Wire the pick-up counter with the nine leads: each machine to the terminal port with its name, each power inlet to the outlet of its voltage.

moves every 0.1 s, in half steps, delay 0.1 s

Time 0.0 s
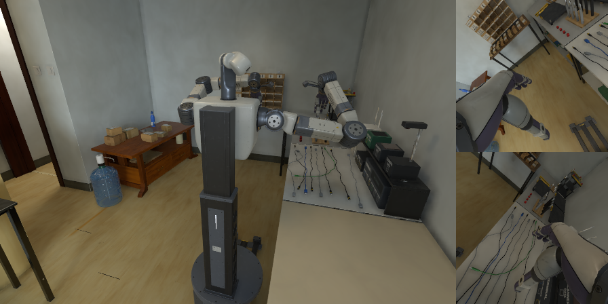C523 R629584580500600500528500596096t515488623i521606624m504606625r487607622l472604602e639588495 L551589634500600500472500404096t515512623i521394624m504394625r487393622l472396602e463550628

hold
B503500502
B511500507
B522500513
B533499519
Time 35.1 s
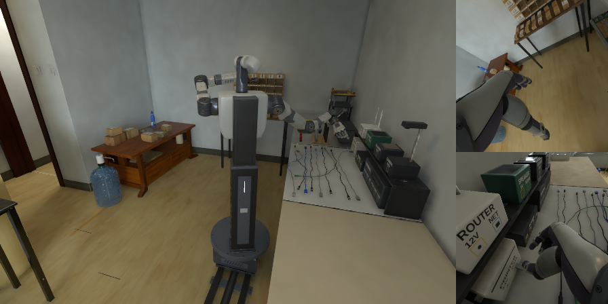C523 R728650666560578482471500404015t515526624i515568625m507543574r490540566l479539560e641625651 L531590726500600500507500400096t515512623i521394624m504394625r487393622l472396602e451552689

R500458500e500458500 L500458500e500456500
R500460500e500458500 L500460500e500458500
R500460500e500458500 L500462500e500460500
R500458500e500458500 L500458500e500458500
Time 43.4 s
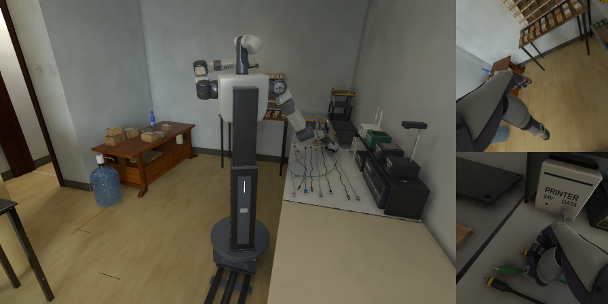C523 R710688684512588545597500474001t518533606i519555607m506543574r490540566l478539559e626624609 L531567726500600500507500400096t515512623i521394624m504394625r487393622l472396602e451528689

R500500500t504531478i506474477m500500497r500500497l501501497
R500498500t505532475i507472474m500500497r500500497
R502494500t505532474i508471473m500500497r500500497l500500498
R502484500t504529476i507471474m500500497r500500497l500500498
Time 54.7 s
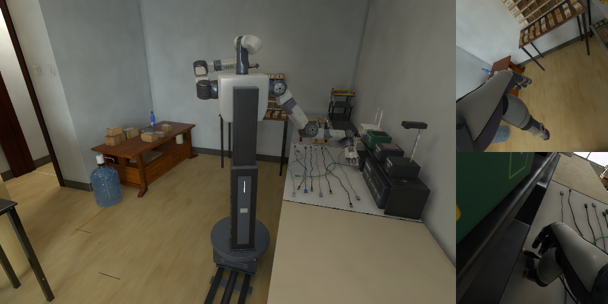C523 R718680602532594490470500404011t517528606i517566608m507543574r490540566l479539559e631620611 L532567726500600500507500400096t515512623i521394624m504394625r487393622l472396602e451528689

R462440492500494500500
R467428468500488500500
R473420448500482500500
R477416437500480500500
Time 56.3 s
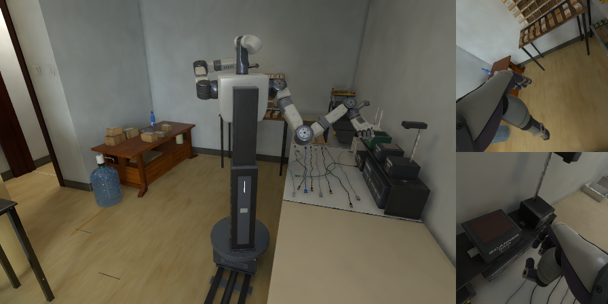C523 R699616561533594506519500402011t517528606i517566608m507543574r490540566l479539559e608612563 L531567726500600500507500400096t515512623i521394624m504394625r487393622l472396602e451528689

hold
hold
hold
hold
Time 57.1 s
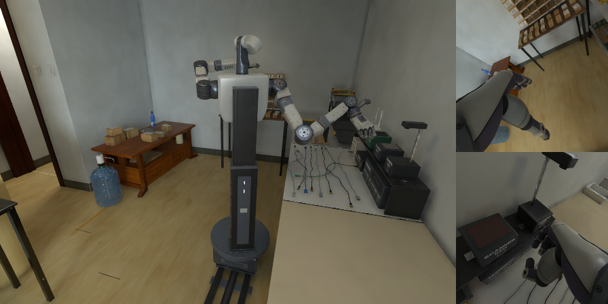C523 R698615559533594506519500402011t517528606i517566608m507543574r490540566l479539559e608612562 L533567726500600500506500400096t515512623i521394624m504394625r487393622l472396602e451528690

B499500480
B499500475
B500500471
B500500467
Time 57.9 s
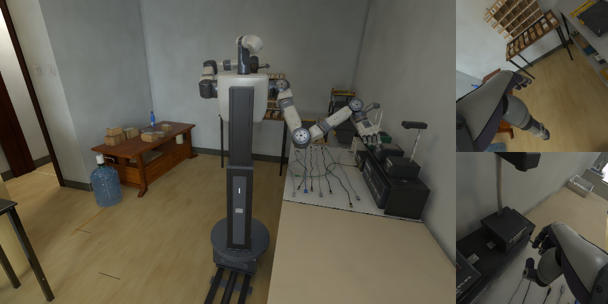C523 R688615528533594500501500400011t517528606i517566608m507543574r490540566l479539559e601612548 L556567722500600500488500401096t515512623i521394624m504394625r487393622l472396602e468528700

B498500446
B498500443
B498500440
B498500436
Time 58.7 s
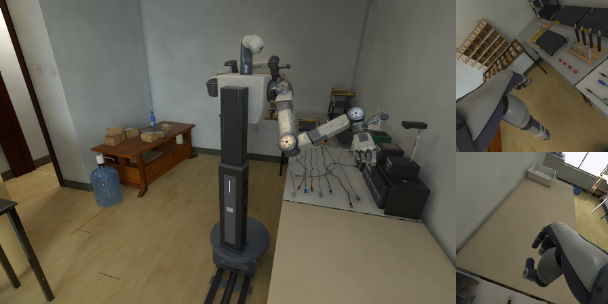C523 R649615467531594488463500407011t517528606i517566608m507543574r490540566l479539559e575612519 L601567698500600500451500413096t515512623i521394624m504394625r487393622l472396602e513528711

B497499422
B496499420
B496499418
B496499416
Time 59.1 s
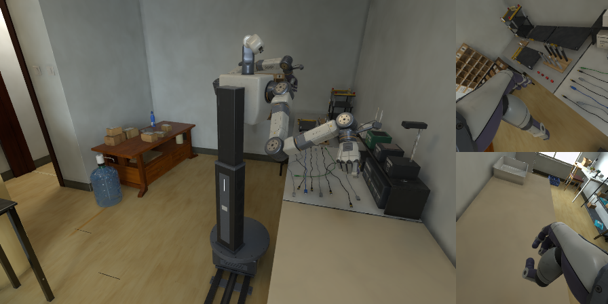C523 R621615443528594482445500417011t517528606i517566608m507543574r490540566l479539559e561612510 L620567678500600500434500425096t515512623i521394624m504394625r487393622l472396602e533528710

B496498415
B496497413
B496497413
B496498412
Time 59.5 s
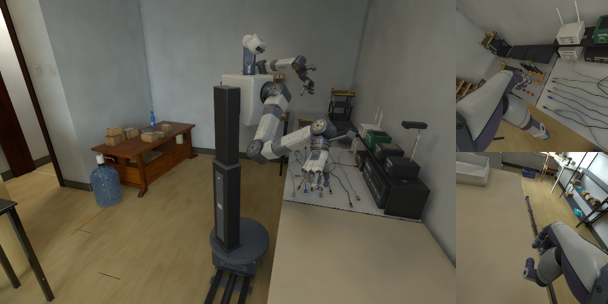C523 R573615419522594475424500436011t517528606i517566608m507543574r490540566l479539559e532612499 L640567644500600500416500446096t515512623i521394624m504394625r487393622l472396602e569528698

B497497411
B497496411
B496497410
B497496410
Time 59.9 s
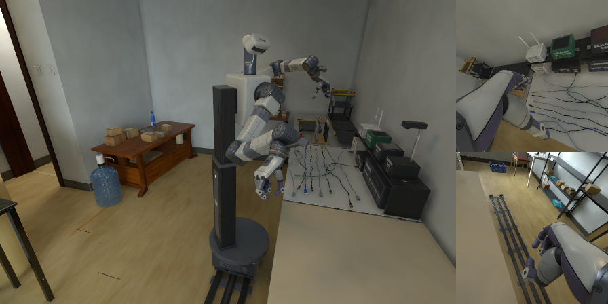C523 R526615409514594470409500458011t517528606i517566608m507543574r490540566l479539559e507612498 L649567610500600500404500470096t515512623i521394624m504394625r487393622l472396602e594528680

B498496412
B497496411
B498496412
B499496413
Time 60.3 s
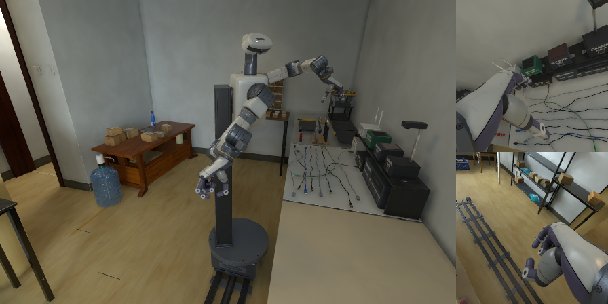C523 R484615411507594467402500480011t517528606i517566608m507543574r490540566l479539559e489612500 L650567578500600500400500493096t515512623i521394624m504394625r487393622l472396602e610528662

B499496414
B499496417
B499496419
B499496420
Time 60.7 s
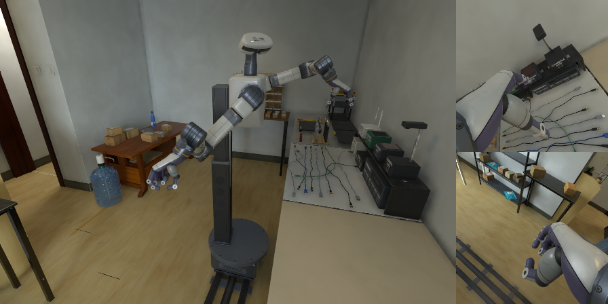C523 R441615423499594467400500505011t517528606i517566608m507543574r490540566l479539559e468612509 L643567544500600500402500518096t515512623i521394624m504394625r487393622l472396602e626528635

B500497422
B500497425
B500497428
B500497429
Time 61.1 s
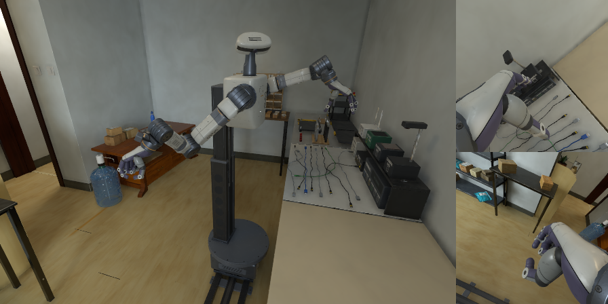C523 R406615444491594468404500527011t517528606i517566608m507543574r490540566l479539559e451612522 L630567515500600500408500540096t515512623i521394624m504394625r487393622l472396602e634528608

B500498433
B501498436
B501498440
B500498442
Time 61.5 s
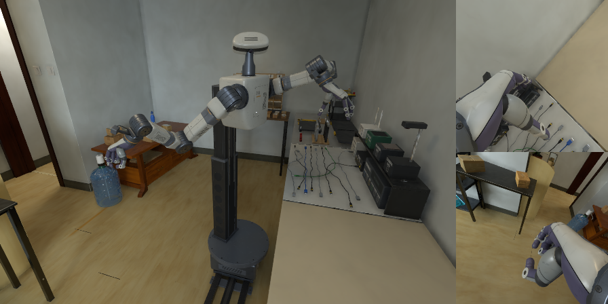C523 R377615471484594471412500548011t517528606i517566608m507543574r490540566l479539559e438612539 L612567492500600500419500559096t515512623i521394624m504394625r487393622l472396602e636528577

B500499447
B501499450
B500499454
B500499458
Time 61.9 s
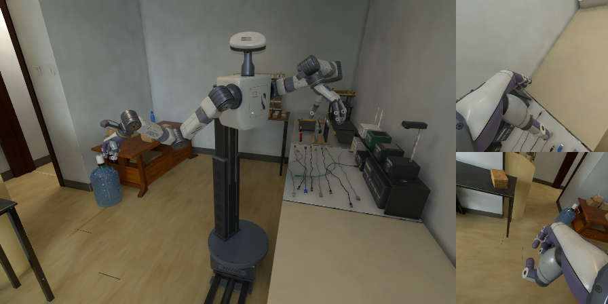C523 R364615491480594473419500559011t517528606i517566608m507543574r490540566l479539559e433612548 L599567480500600500428500569096t515512623i521394624m504394625r487393622l472396602e634528563

B501500462
B501500467
B500499471
B500499476
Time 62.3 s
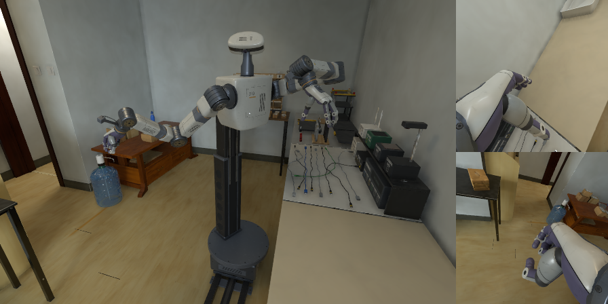C523 R355615508478594475426500568011t517528606i517566608m507543574r490540566l479539559e430612558 L587567471500600500436500577096t515512623i521394624m504394625r487393622l472396602e631528550

B500500480
B500500484
B500500489
B500500494
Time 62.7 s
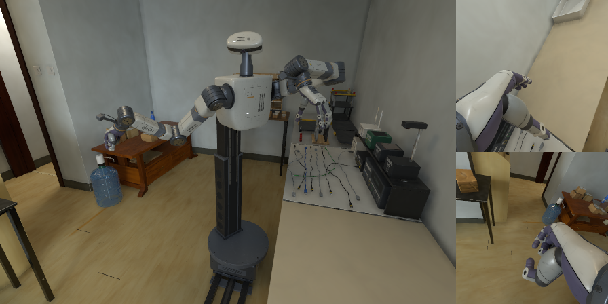C523 R350615517476594477430500572011t517528606i517566608m507543574r490540566l479539559e428612564 L580567467500600500441500580096t515512623i521394624m504394625r487393622l472396602e629528542

hold
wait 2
Lm500503500
Li498500500m500520498r500513502l500503502
Li496500500m500547483r501546492l502524507
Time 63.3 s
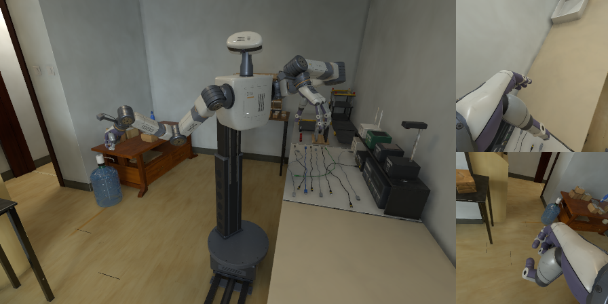C523 R350615518476594477431500572011t517528606i517566608m507543574r490540566l479539559e428612565 L580567467500600500441500581096t515512623i521394624m504396625r487394622l472396602e629528542

Li495500500m502555459r502561468l506556494
Lm502538454r502549450l507560465
Li498500500m502515468r502521458l504537454
Ll501508467
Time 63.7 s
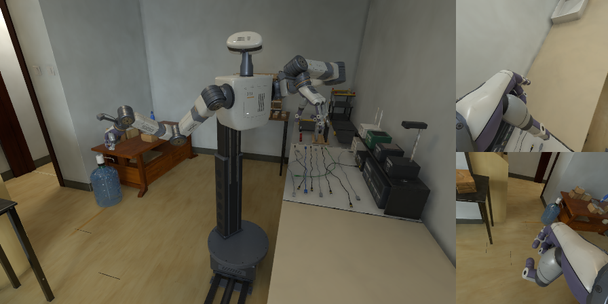C523 R350615518476594477431500572011t517528606i517566608m507543574r490540566l479539559e428612565 L580567467500600500441500581073t515512623i516395624m506453588r489456591l477452596e629528542

Lm500501496l500499486
Lt500498501i500502501r500499495l501499494
L509510506500498500500t500488501i500511501
L521524514498496502500i500511501
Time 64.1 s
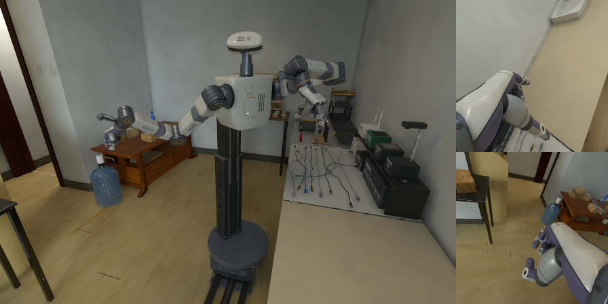C523 R350615518476594477431500572011t517528606i517566608m507543574r490540566l479539559e428612565 L580567467500600500441500581071t515512623i515395624m506457574r490460569l479461561e629528542

L542548524495492505500t500487501i500513501
L562566534493486507500i500513500
L572576540494484509500t500494499i500512500
L574580542494484509500t500491499i500511499e562550563
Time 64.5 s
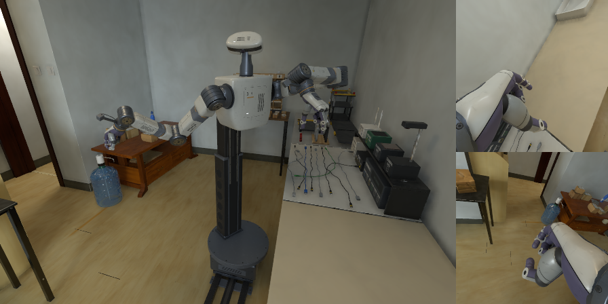C523 R350615518476594477431500572011t517528606i517566608m507543574r490540566l479539559e428612565 L589577473496600496435500576046t515497625i516415626m506457574r490460567l479461559e639536550

L572582542492484510500t500490500i500512500e557550568
L570580543491484508500t500490500i500511500
L570578543491486508500t500490500i500504500
L572580542493486507500t500491500i500503500
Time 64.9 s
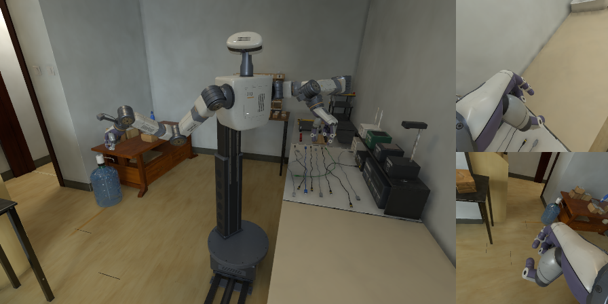C523 R350615518476594477431500572011t517528606i517566608m507543574r490540566l479539559e428612565 L604594481491599490427500568028t515485625i516428625m506457574r490460567l479461559e650547564

L572580542493484507500t500494499i500509498r500500499
Re500498500 L572582542491484506500t500501500i499500500e529544580
L572580542491484506500t501489498i501510498
L570578543491484506500t503467489i504528489m500500497r500500497l500500498
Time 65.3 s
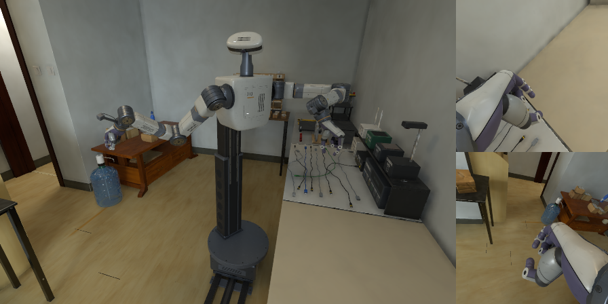C523 R350615518476594477431500572011t517528606i517566608m507543574r490540566l479539559e428612565 L617608488487598484421500561019t515479624i516433624m506457574r490460566l479461559e655555577

L570580543491484506500t500497500i500501500m500499500r500500499l500500501
L570580543489484506500t499510502i499487503r500500501l500500501
L572580542489484506500m500500502e503532573
L572578542491484506500i499492502r500500501e499526566
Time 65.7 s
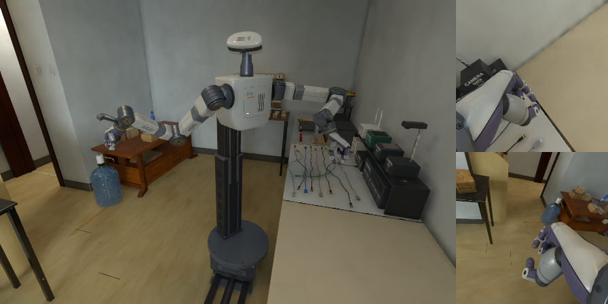C523 R350615518476594477431500572011t517528606i517566608m507543574r490540566l479539559e428612565 L631624497485596476415500552007t516469623i516438624m506456574r490460565l479461559e658564593

L570578543491484504500e498522562
L570580543489484504500
L570580543489484504500
L572582542489484504500
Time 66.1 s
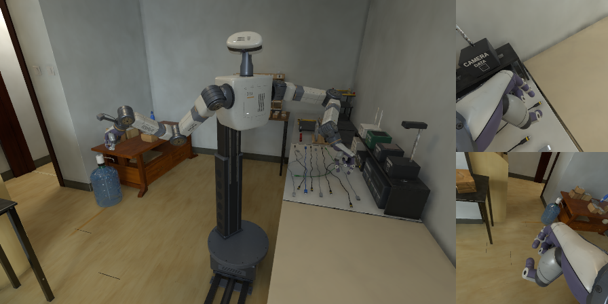C523 R350615518476594477431500572011t517528606i517566608m507543574r490540566l479539559e428612565 L645641505485593467409500542018t515476624i515430626m506457574r490460566l479461560e658569606

L570580543489484504500
L570580543491484504500
L570578543490484502500e491522518
L568578541488486502500
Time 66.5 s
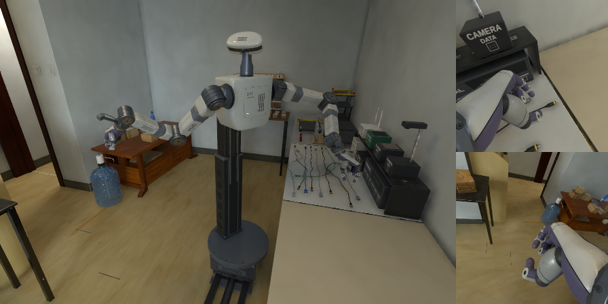C523 R350615518476594477431500572011t517528606i517566608m507543574r490540566l479539559e428612565 L660657514486590459405500532018t515477624i515430626m506457574r490460566l479461560e655575614

L556566535490488502500
L542552528494490501500
L525528513496494501500
hold
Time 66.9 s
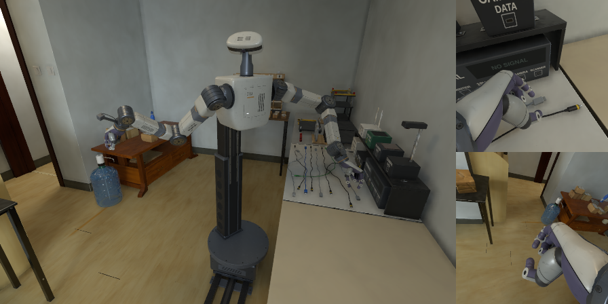C523 R350615518476594477431500572011t517528606i517566608m507543574r490540566l479539559e428612565 L672671521488587452403500524018t515477624i515430626m506457574r490460566l479461560e654580616

L502500500
hold
hold
L507512493t500498500i500503499
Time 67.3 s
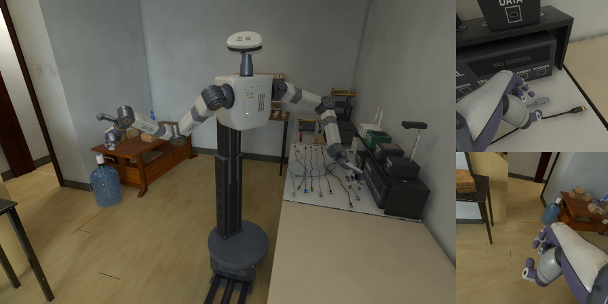C523 R350615518476594477431500572011t517528606i517566608m507543574r490540566l479539559e428612565 L673672522488587451403500523018t515477624i515430626m506457574r490460566l479461560e653581616

L515524483500498498500t500491499i501510498m500500498r500500498l500500499
L518536478t500495500i500505499m500500499r500500499
L518538478t501488497i501512497m500500498r500500498l500500498
L511534485t500504501i499494501m500500501r500500501l500500501
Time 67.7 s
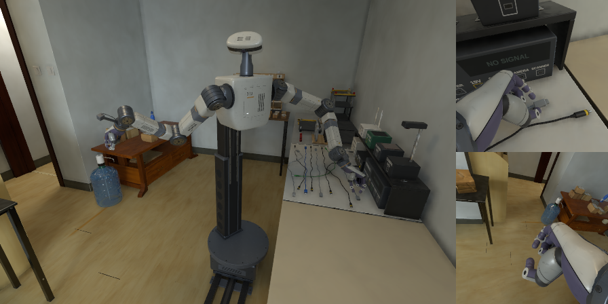C523 R350615518476594477431500572011t517528606i517566608m507543574r490540566l479539559e428612565 L676678519489587451402500522009t515470624i516437624m506457573r490460565l478461559e653584613

L505524495
L500518500t499508502
L500512500
L500508500
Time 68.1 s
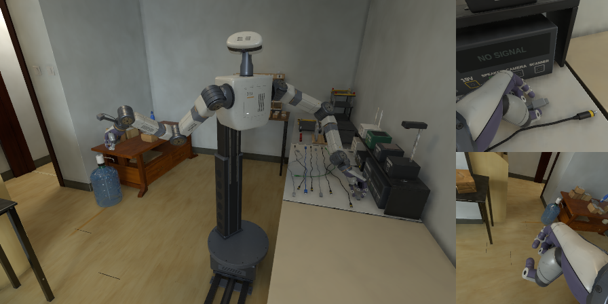C523 R350615518476594477431500572011t517528606i517566608m507543574r490540566l479539559e428612565 L677682517490587451402501522015t515474624i515431625m506457574r490460566l478461560e651588609

Le503496495
hold
L500500500
hold
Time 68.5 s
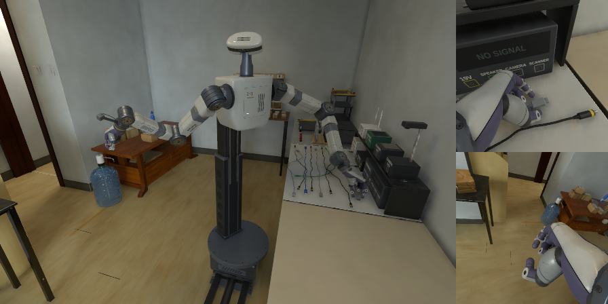C523 R350615518476594477431500572011t517528606i517566608m507543574r490540566l479539559e428612565 L677683517490587451402501522016t515475625i515431625m506457574r490460566l478461560e652588608

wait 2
Lt500494500i501511500
hold
Lt500494500i501508500
Lt500495500i500504500
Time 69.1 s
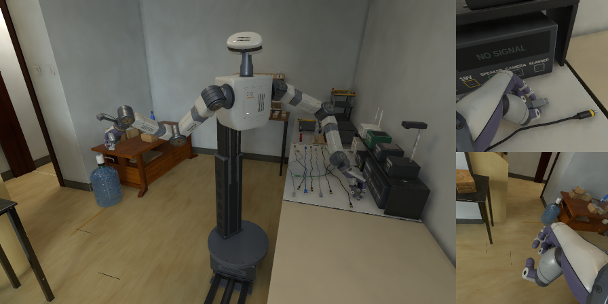C523 R350615518476594477431500572011t517528606i517566608m507543574r490540566l479539559e428612565 L677683517490587451402501522007t515470625i516440626m506457574r490460566l478461560e652588608

Lt500493498i501507498
Lt502478492i504522491m500500498r500500498l501500498
Lt504465483i507534481m500500497r500500497
Lt503471487i503529485m500500497l501500497
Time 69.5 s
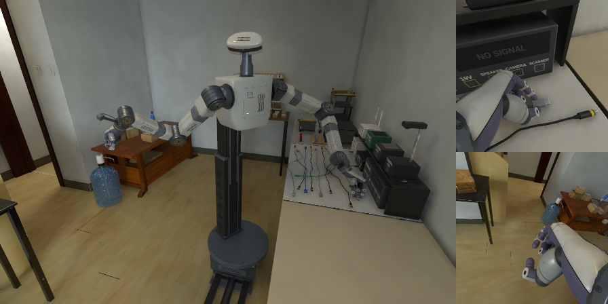C523 R350615518476594477431500572011t517528606i517566608m507543574r490540566l479539559e428612565 L677683517490587451402501522002t514467624i521442626m506457572r490460564l479461558e652588608

L500498500t505480493i499522490m500500497r500500497
L500496500t506485495i501518493m500500497r500500497l501500497
L500488500i503517493m500500497r500500497
L500480500t504483494m500500497r500500497l500500498
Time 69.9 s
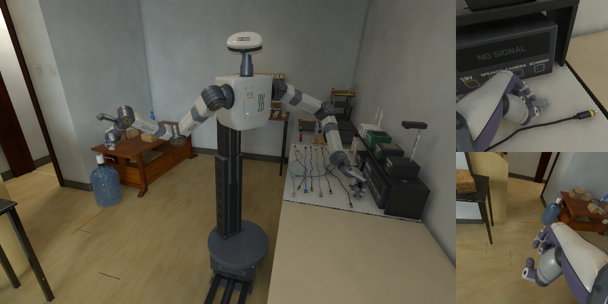C523 R350615518476594477431500572011t517528606i517566608m507543574r490540566l479539559e428612565 L677682517490587451402501522004t515468624i516442625m506456569r490460561l479461556e652588608

L500470500m500500497r500499497l500500498
L500464500
L500470500m500500497r500499498l500499498
L500484500
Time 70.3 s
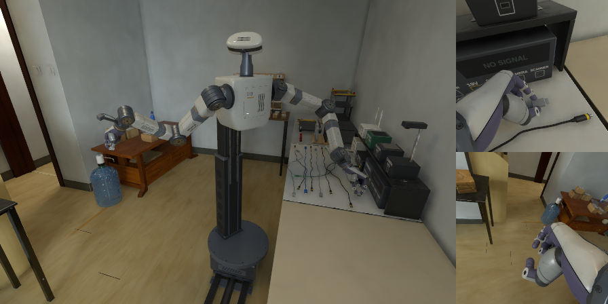C523 R350615518476594477431500572011t517528606i517566608m507543574r490540566l479539559e428612565 L677676517490587451402501522004t516468624i517442625m506456565r490459558l479460553e653584611

hold
Lm500499499r499499499l500499499
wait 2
L499498506500494500500m500499499r500498499l500499499
L501494516500486500500
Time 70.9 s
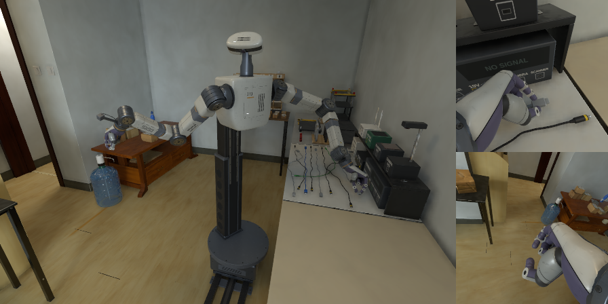C523 R350615518476594477431500572011t517528606i517566608m507543574r490540566l479539559e428612565 L677675517490587451402501521004t516468624i517442625m506455563r490458557l478459551e653584611

L503488526500476500500
L507482533500468500500
L506482538500464500500e500490512
L506482542500462500500
